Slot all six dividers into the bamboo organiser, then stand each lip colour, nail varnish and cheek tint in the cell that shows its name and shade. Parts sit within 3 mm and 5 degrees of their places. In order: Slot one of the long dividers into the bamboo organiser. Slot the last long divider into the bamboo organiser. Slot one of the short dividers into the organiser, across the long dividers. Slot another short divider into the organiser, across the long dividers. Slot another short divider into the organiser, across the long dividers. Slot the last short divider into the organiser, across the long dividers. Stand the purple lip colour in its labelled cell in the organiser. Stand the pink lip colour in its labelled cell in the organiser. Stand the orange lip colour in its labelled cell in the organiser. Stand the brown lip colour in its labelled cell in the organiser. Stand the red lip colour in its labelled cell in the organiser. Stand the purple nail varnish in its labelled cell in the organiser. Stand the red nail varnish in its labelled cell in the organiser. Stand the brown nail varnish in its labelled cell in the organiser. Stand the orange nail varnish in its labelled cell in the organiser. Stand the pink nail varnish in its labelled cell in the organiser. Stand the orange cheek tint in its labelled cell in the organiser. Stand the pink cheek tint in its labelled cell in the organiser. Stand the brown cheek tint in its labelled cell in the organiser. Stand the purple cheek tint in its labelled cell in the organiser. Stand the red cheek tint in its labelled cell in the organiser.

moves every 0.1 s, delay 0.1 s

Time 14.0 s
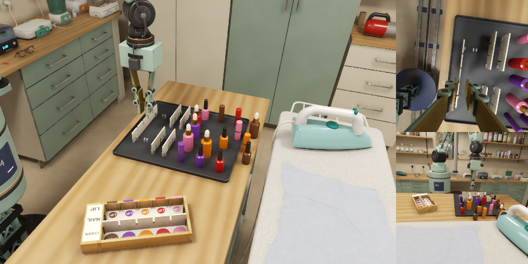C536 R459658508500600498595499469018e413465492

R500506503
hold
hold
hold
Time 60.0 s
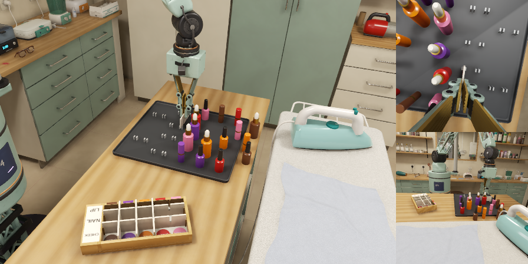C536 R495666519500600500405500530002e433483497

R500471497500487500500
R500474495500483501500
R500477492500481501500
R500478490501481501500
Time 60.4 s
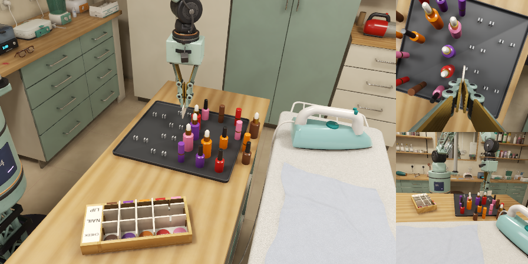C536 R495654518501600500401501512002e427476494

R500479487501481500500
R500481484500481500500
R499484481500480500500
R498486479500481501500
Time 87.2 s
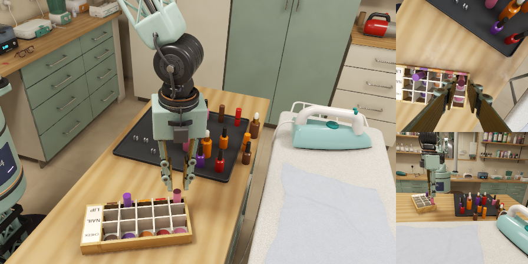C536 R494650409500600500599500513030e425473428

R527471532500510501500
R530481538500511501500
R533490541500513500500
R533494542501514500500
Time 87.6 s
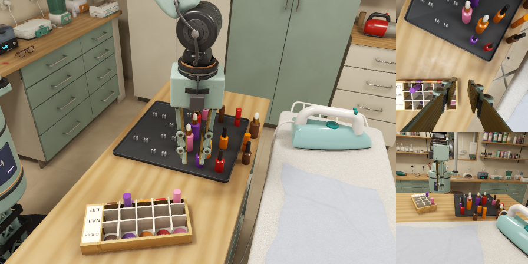C536 R505638423499600499600500498033e423470437

R533498542501514499500
R534500543501514499500
R533501543501515499500
R533502542501515499500
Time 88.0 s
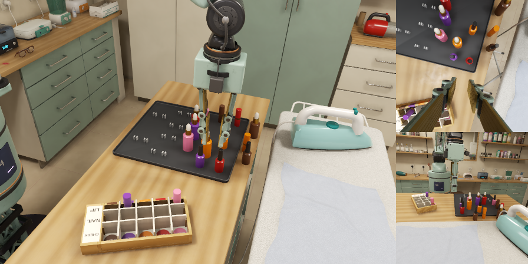C536 R519637440499600499597501477033e430474448

R533502542501515499500
R534502543501514498500
R533504542501513498500
R533505542501512498500
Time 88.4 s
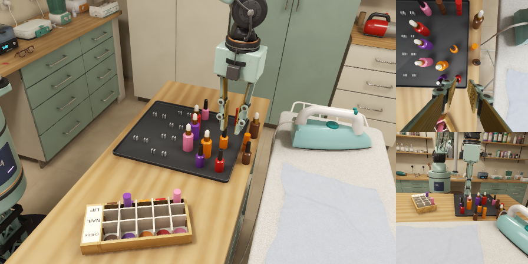C536 R532638456499600499591501459033e439482457

R533507541501511499500
R530509539501510499500
R525512532501507498500
R519514524501504498500
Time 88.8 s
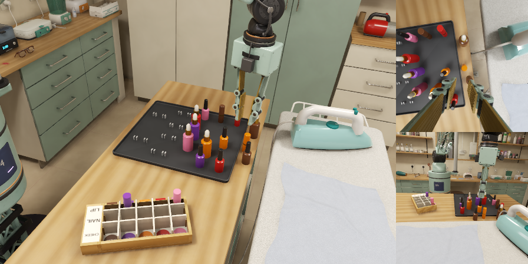C536 R546641475498600499582501443033e447492467

R511513512
R504512504
R500506500
hold
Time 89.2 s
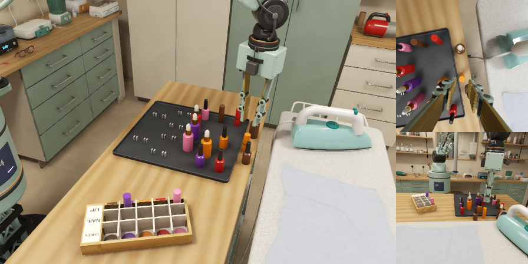C536 R550645480499600499581501441033e452498471

R500500500501500499500
hold
R499501500
R499505500
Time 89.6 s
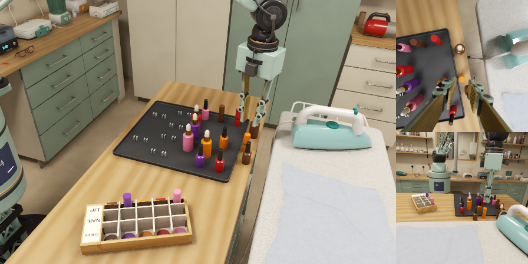C536 R550646480500600500581500441033e452497470

R500510500
R500521500
R500530500
R500533500
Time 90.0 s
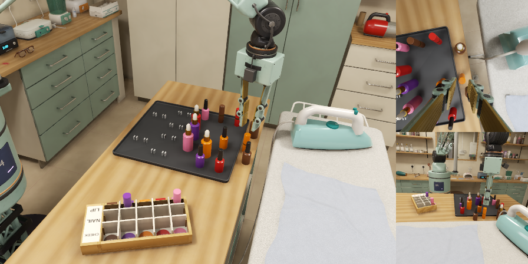C536 R550652480500600500581500441033e453499470

R500530500
R500521500
R500516500
R500508500
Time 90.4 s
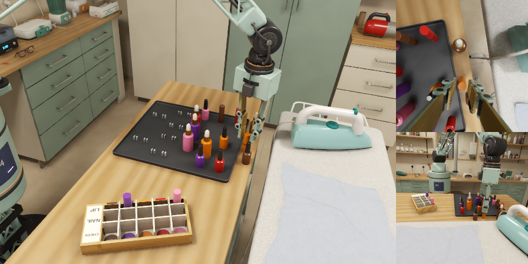C536 R550664480499600500581501441033e458506471

R499503500
R500501500
hold
R500500500500500500483
hold
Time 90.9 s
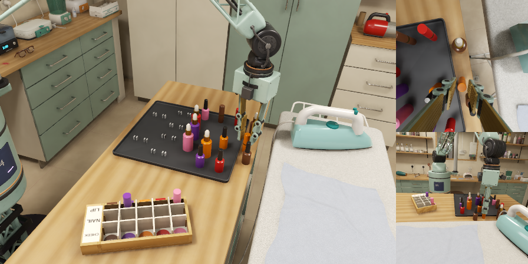C536 R550665480500600500581500441033e458507471

hold
hold
hold
hold
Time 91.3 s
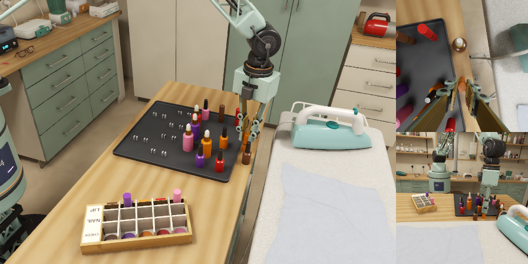C536 R550665480500600500581500441020e458507471

hold
R500500500500500500495
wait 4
R500493500
R500483500
R500468500
R498458498500501500500
R489455490500502501500
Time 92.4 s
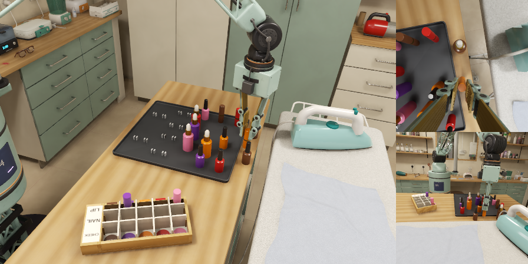C536 R550658480500600500581500441020e456503470

R479457480500502501500
R471466471500503501500
R465473465500503501500
R462482462500503502500
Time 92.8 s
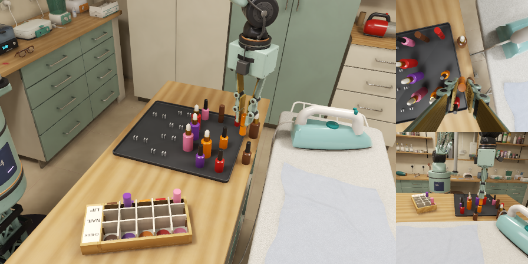C536 R542641472501600500579499438020e445488466

R460487461500504502500
R460491461499505502500
R460493460499504502500
R459494460499504503500
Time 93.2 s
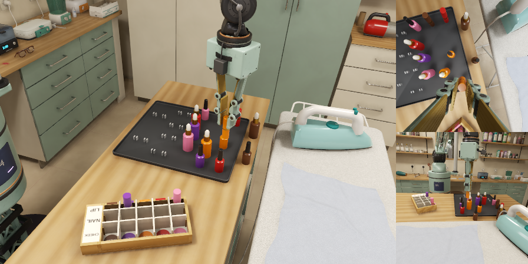C536 R526634456502600501575499434020e432476457

R459496460499505503500
R460496460499505502500
R460497460499504502500
R459497460499504502500
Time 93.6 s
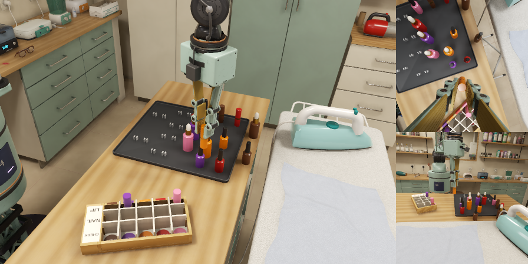C536 R509632440501600501571500429020e422467448

R459498460499504502500
R459498459499504502500
R460499459499504502500
R459501460499504502500
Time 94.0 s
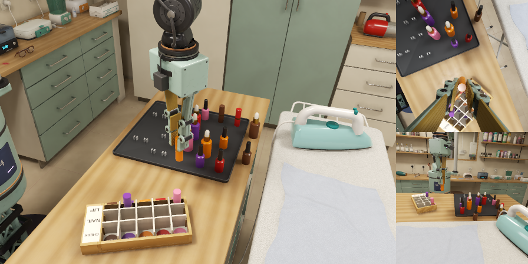C536 R492631423502600501567500425020e411460439

R461503462498503502500
R467507468498502502500
R475510475
R486511485
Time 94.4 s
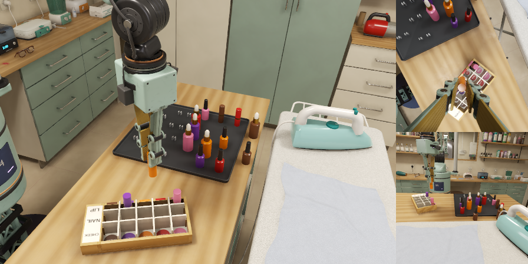C536 R475632408501600501563500422020e403457431

R494511494499501501500
R499508499
hold
hold
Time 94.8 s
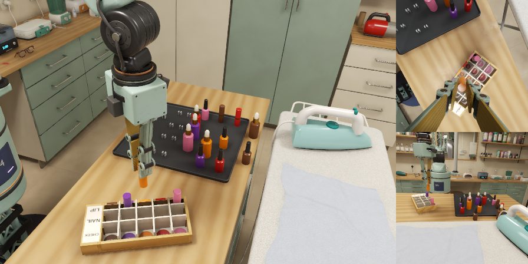C536 R472636404500600500562500422020e404458429

hold
R500505499
R500512499
R501525500
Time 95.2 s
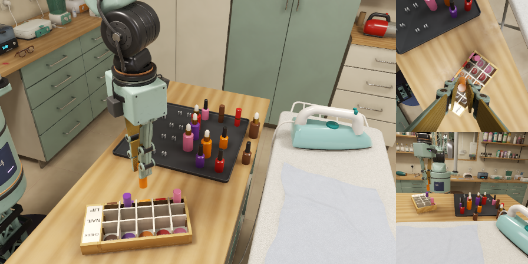C536 R471637404500600500562500422020e404458428

R501533500
R500535500
R499531500
R499527500
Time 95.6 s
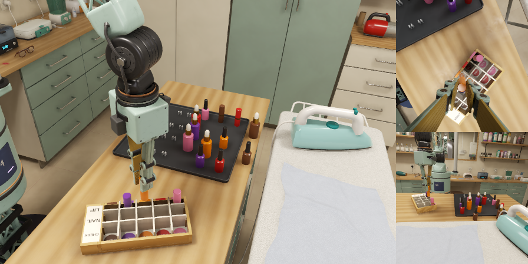C536 R472649404499600501562501422020e413465425

R500525500
R500521500
R500516500
R500509500
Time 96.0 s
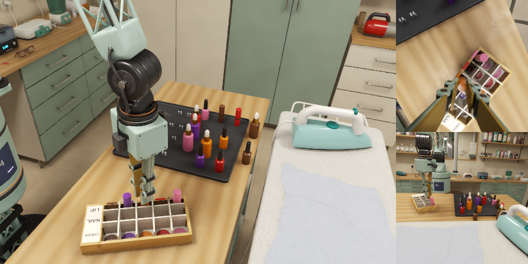C536 R471660404500600500562501422020e421471422

R500504500500499500510
R500501500500499500509
hold
hold
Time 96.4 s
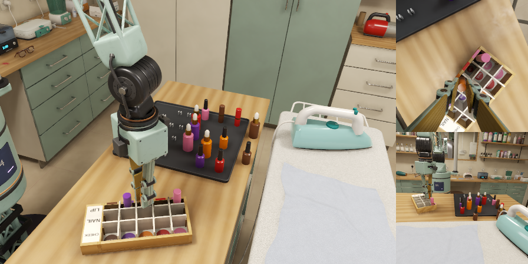C536 R472663404500600500563501422021e422472422

hold
hold
R500493500
R500484501
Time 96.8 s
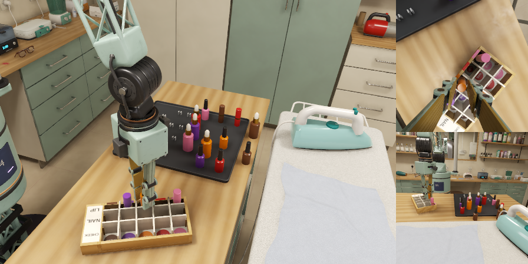C536 R472663404500600500563500422029e422472422

R501472504
R504465509500500500503
R511468523
R518476537
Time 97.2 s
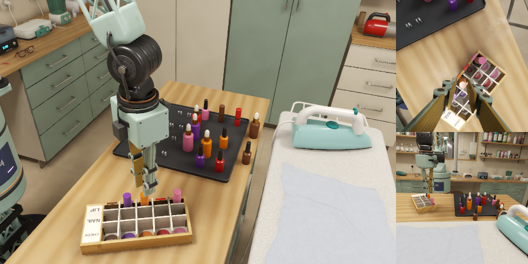C536 R472652406500600500563500422029e415466426

R524485546
R524490548
R524494549
R524497549
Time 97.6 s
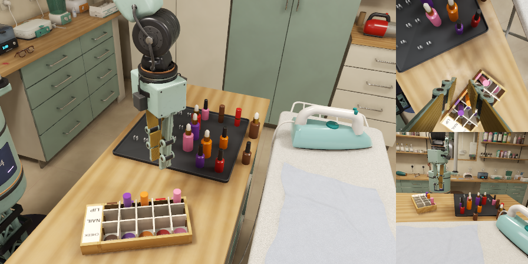C536 R482644426500600499563500422033e415463438

R524497549
R524499549
R524500549
R524500549
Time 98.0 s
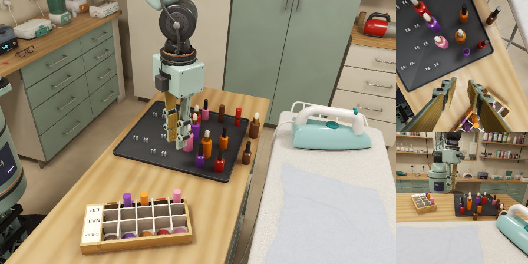C536 R492643446499600499563500422033e419465450

R524500549
R524501550
R524501549
R524501549
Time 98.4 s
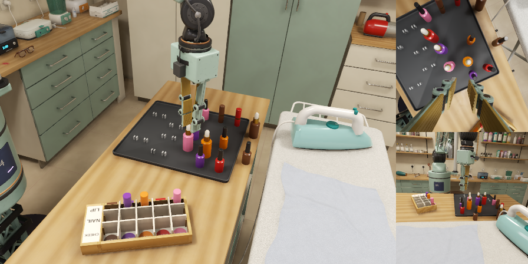C536 R502643467499600499563500422033e425469462

R524501549
R525501549
R525501549
R525501549
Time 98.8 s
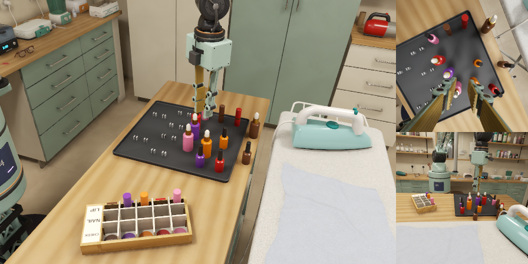C536 R513642487499600499563500422033e430474474

R524501549
R524502549
R524503548
R523503546
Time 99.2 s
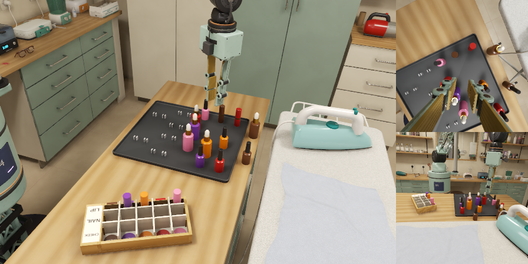C536 R523643508499600499563500422033e435482485

R519503539
R515504531
R509507519
R505508508
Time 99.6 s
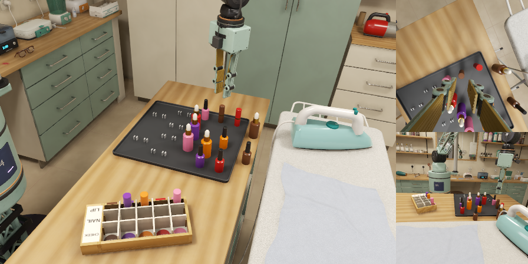C536 R530644523499600499563500422032e440489494

R502505501
R501501500501501499500
R500500500
hold
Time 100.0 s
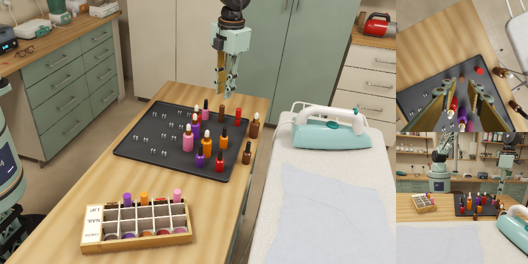C536 R531646524500600500562500422033e441491496

R500501500
R499505500
R498510500
R499520500
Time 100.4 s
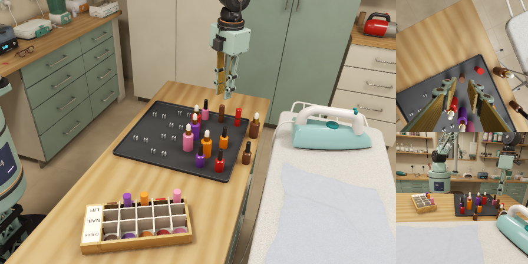C536 R531647524500600500562500422033e441491496

R500528500
R500532500
R500528500
R500521500
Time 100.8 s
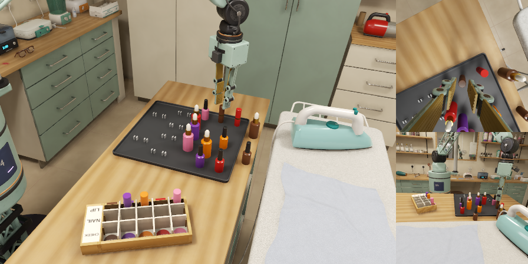C536 R531657524499600500562500422032e445496497

R501514500
R500507500
R500504500
hold
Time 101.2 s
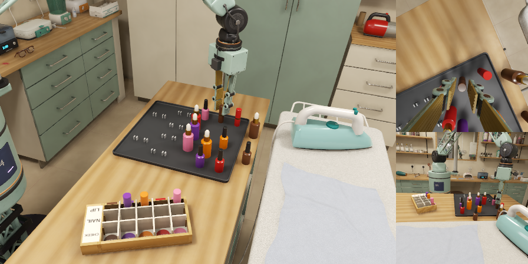C536 R531664524500600500562500422032e448500498

hold
R500500500500499500483
hold
R500500500500500500500
hold
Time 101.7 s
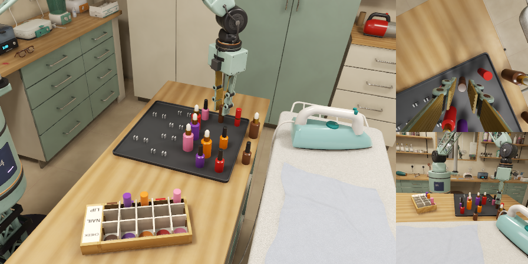C536 R531664524500600500563500422031e448500498

hold
hold
R500500500500500500495
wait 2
R500493500
R500484500
R499470500
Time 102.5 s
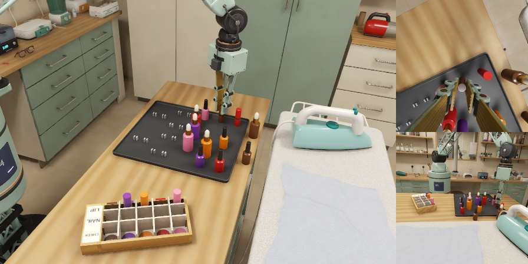C536 R531663524500600500563500422020e448499498

R498461498
R494454491
R489455482
R482461472
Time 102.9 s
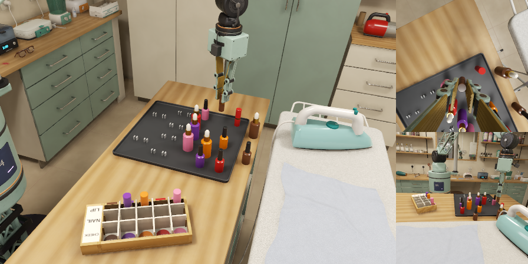C536 R530648523501600500563500422020e441490495

R477469464
R473477459
R472483457
R472488455
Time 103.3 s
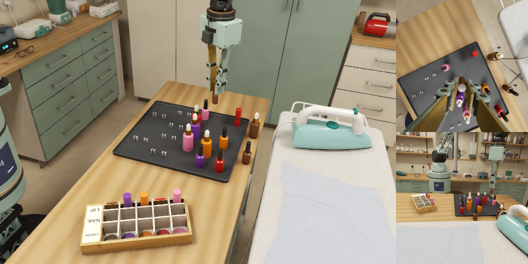C536 R521634509501600501563500422020e430476485

R471491454
R471494454
R470496454
R470497453
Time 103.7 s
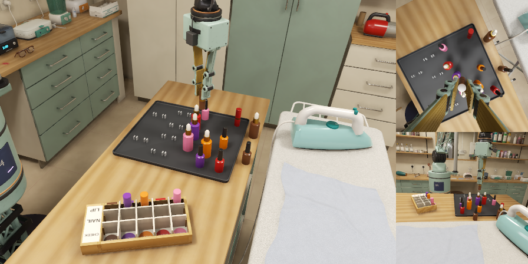C536 R508630490501600501563500422020e420467474

R470498453
R470499453
R471500454
R470501453
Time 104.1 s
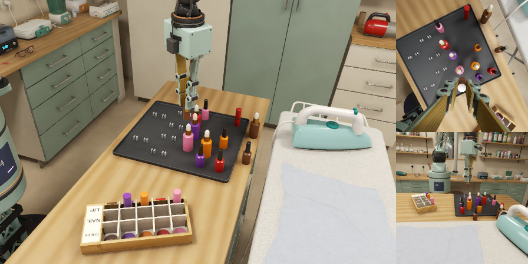C536 R497629473501600502563500422020e412460464

R470501454
R470501454
R471500453
R470501453
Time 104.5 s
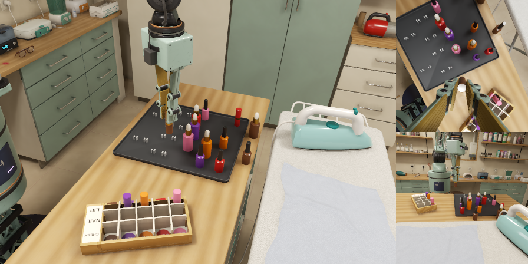C536 R483629452501600502563501422020e404455454

R470501453
R470501453
R470502453
R471504454
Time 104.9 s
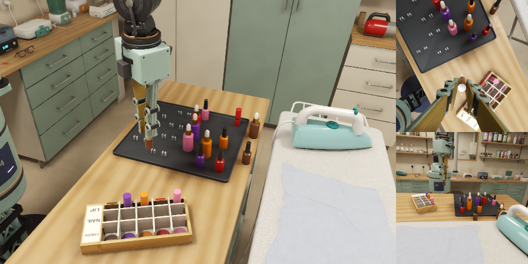C536 R470629432501600502563501422020e397452444

R470504454
R471505454
R472507456
R477510463
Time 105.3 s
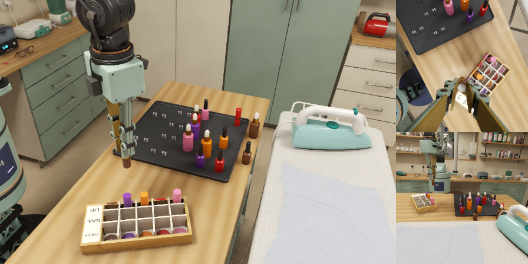C536 R458630413501600502563501422020e391450434

R482511472
R489512484
R496511493
R500507498
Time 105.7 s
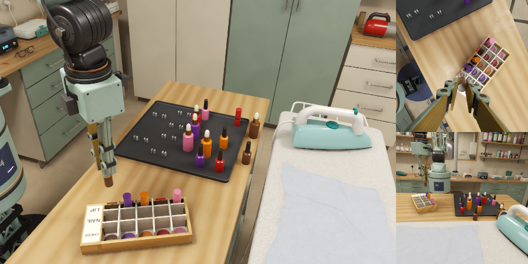C536 R450634401500600501563501422020e390451427

hold
hold
hold
R500506500
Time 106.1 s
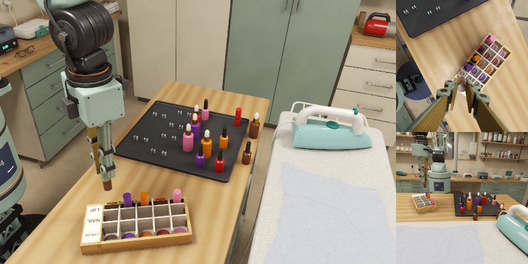C536 R450636401500600500563500422020e392452427

R501513500
R501525500
R500533500
R500535500
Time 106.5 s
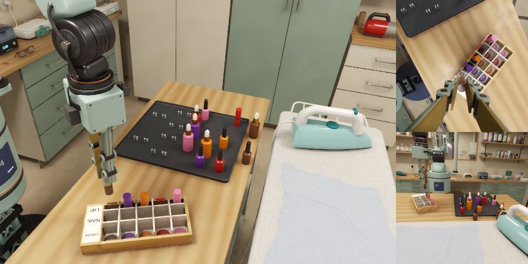C536 R450642401499600500563501422020e397455425

R500531500
R500527500
R500525500
R500521500
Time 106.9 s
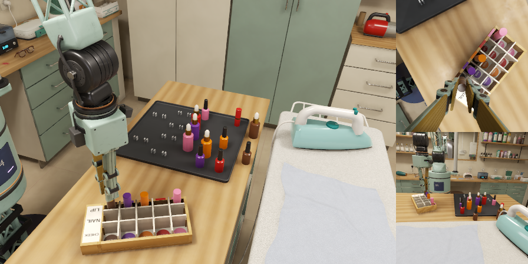C536 R450655401499600500563501422020e408462420

R499516500
R499510500
R500504500500500499510
R500501500500500500509
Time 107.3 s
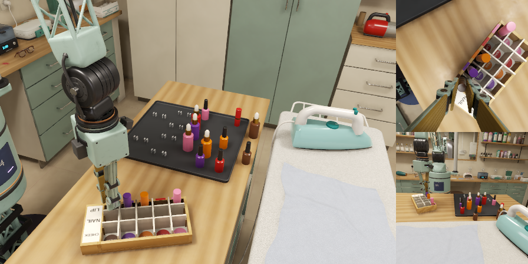C536 R450663401500600500563500422020e413467417

hold
hold
hold
hold
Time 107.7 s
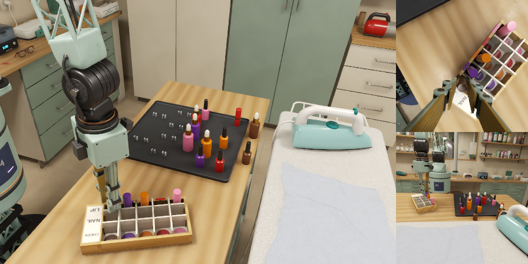C536 R450663401500600500563500422029e414467417

hold
hold
hold
R500492500
R501483501
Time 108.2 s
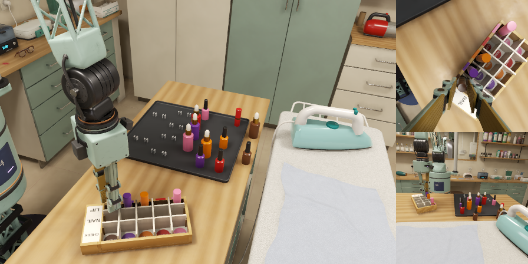C536 R450663401500600500563500422029e414467417

R502469503
R506461507500500500503
R515461519
R525469532
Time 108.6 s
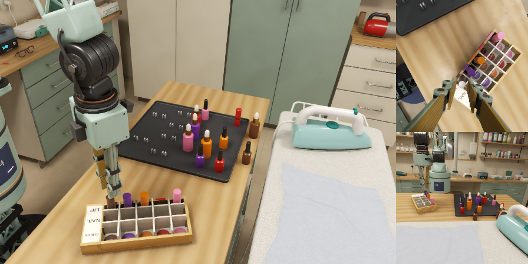C536 R451649403500600500563500422030e405460422

R533479540
R534485543
R536491544
R537495545
